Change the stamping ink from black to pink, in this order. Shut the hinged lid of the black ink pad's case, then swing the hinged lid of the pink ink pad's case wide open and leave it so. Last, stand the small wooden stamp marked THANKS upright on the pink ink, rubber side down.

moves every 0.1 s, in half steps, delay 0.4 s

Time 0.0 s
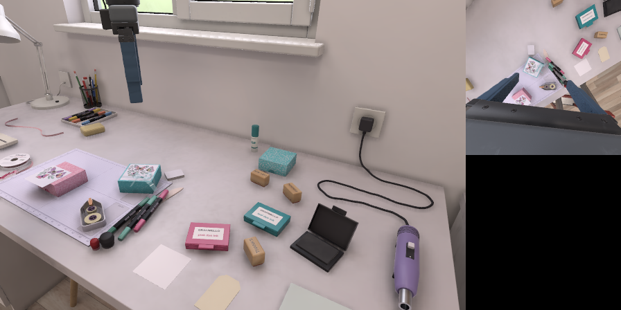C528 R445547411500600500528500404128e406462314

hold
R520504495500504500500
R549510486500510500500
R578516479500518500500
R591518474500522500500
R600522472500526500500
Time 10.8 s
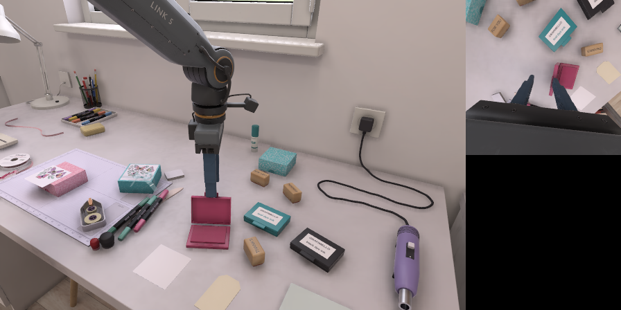C528 R488599393500600501496501400050e428470326

R501454490502502500500
R509462480500512500500
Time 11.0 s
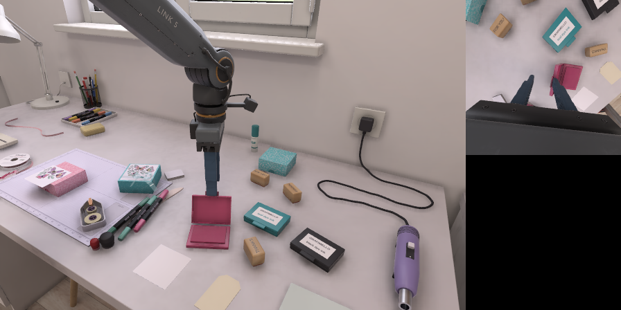C528 R488600396500600499496499400050e430472329

R518480470500522500500
R525492461500530500500
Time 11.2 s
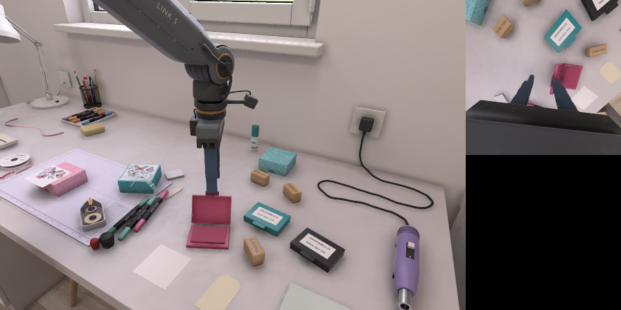C528 R488598396500600500496500400050e430472329

R526498455500536500500
R526502457500538500500
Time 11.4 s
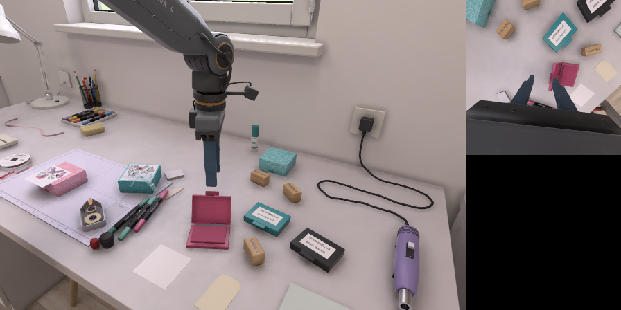C528 R488594396500600500495500400050e428470327

R525504459500538500500
R525506459500538500500
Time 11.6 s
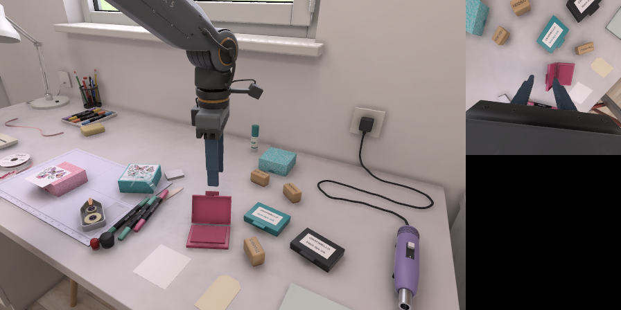C528 R491591391500600500485500401050e427469325

R524506463498536500504
R522506462498536500500
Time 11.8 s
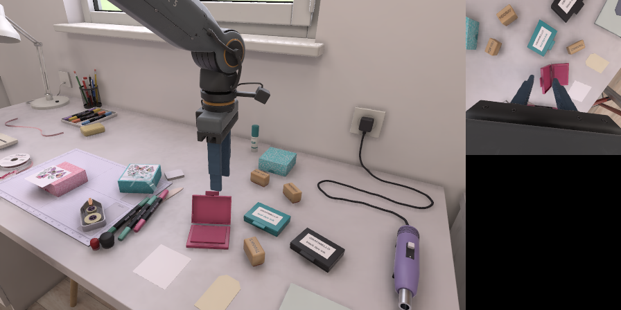C528 R494591387500600500471500404050e428469322

R522510462500538500500
R522510462500538500500
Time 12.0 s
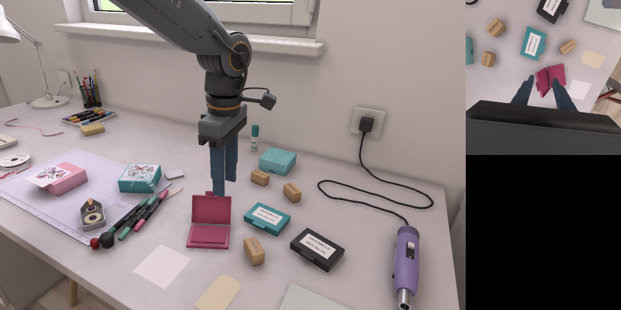C528 R497592382500600500458500409050e428468321

R522510464500538500500
R524512463500538500500
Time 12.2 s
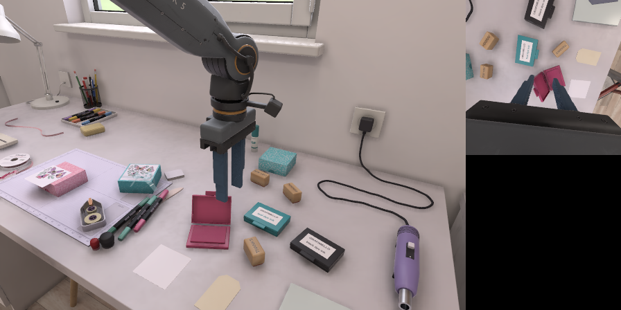C528 R499592379500600500448500414050e429468320

R525514461500536500500
R525518461498536500500
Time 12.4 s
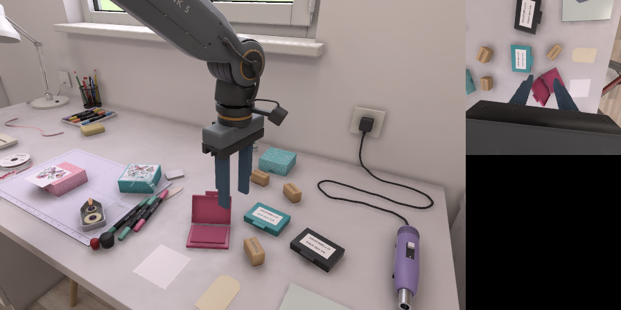C528 R502594374500600500434500425054e430468318

R523520458499536498500
R523522458500532498500
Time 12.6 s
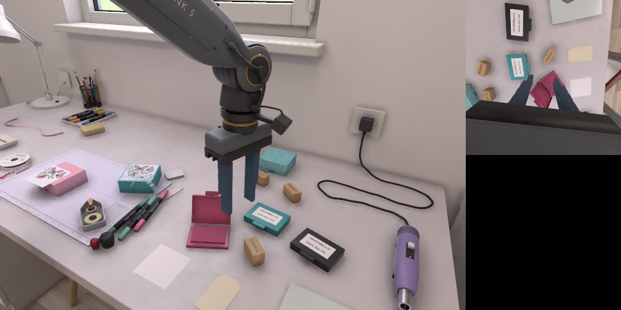C528 R504595370500600500424500435054e431468317

R522522462500524500500
R514516477498514500500
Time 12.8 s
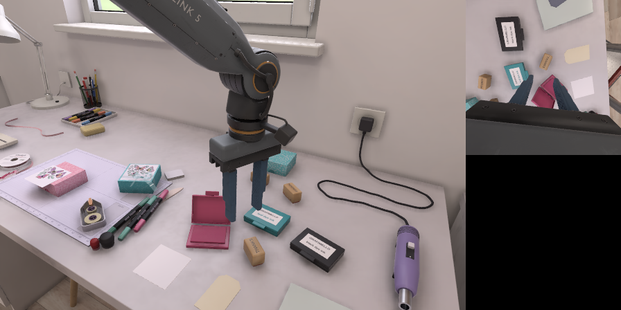C528 R507596366499600501416500446054e433469316

hold
hold
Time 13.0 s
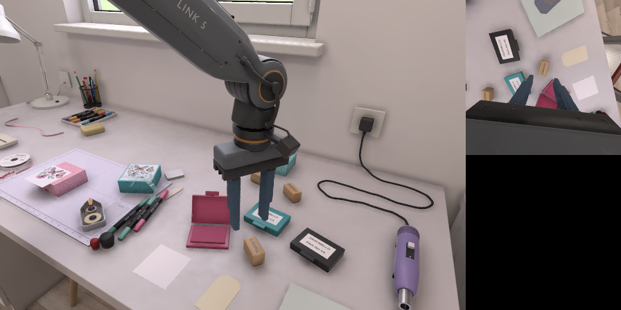C528 R509598363500600500411500455054e434469316

R502498500
R500502500
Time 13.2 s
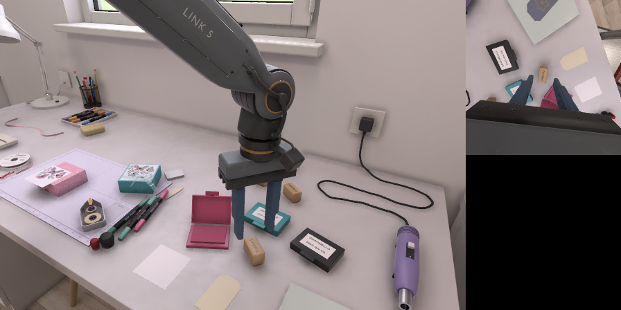C528 R512601358500600500406500465054e436469315

R498522501500498500500
R495542503
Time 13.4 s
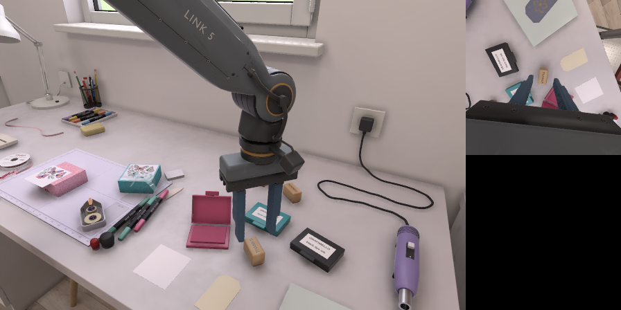C528 R512601358500600500406500466054e437470315

R497550503500498500500
R498546501
R498538500
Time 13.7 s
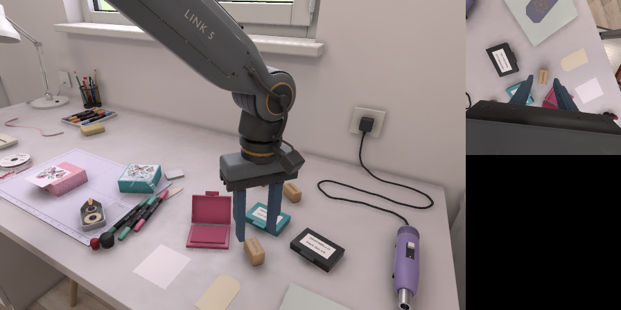C528 R512601358500600500406500466054e437470315

R500528500500500500465
R502516500
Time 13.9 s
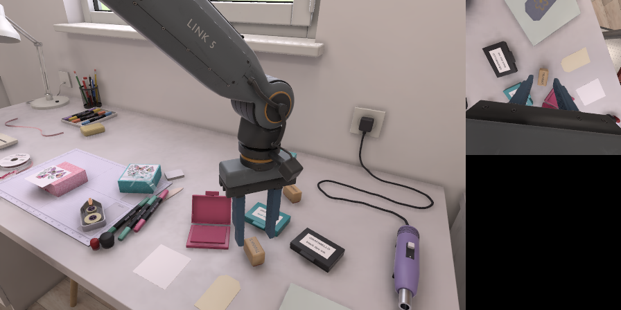C528 R511606358500600500406500465054e438471316

R500506500
hold
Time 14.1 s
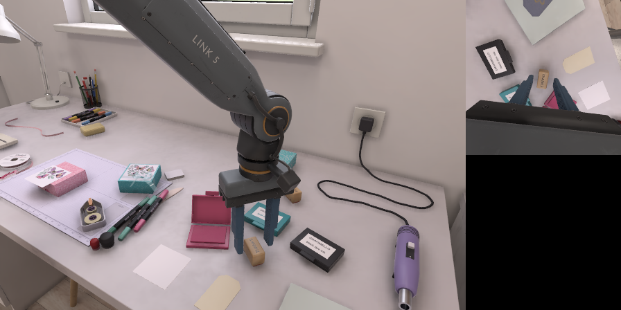C528 R511611358500600500406500465054e441472318

hold
hold
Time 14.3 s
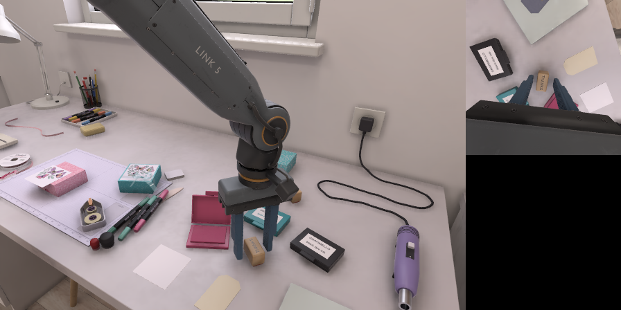C528 R511614358500600500406500465054e442473318

hold
hold
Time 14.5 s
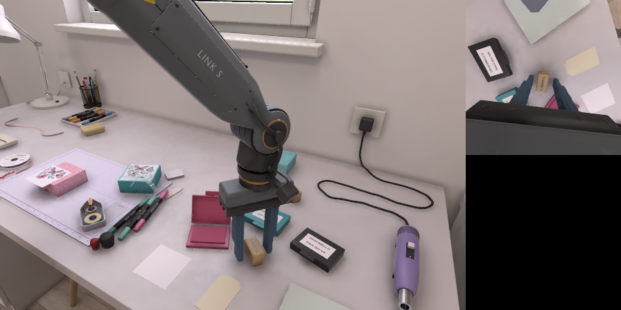C528 R511615358500600500406500465042e443474319

R498482501
R495464503500498500500
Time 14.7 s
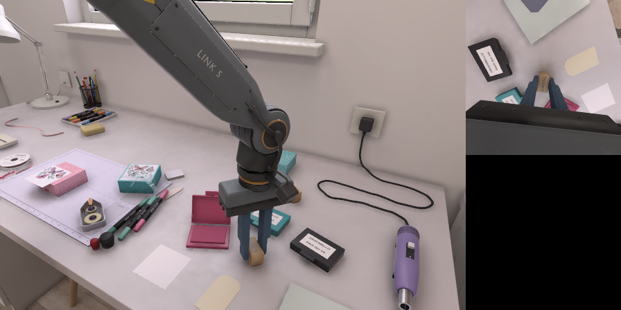C528 R511615358500600500406500465027e443474319

R490458506500486500500
R485464509500472500500
R481470512500466502500
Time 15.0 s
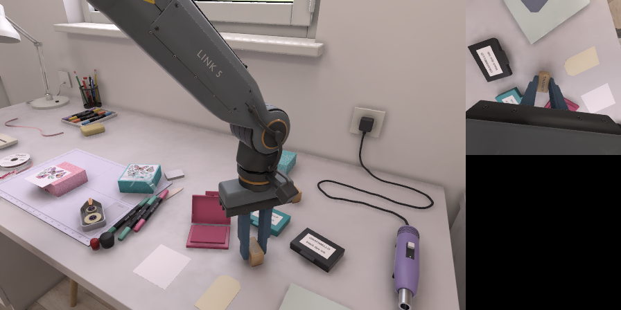C528 R511615358500600500406500465027e443474319

R479474511500464502500
R478480513500464500500
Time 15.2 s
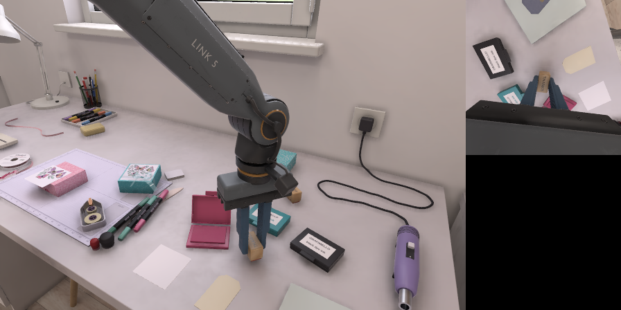C528 R510610358501600500407500463027e441472318

R478484513502464500500
R478490513500464502500
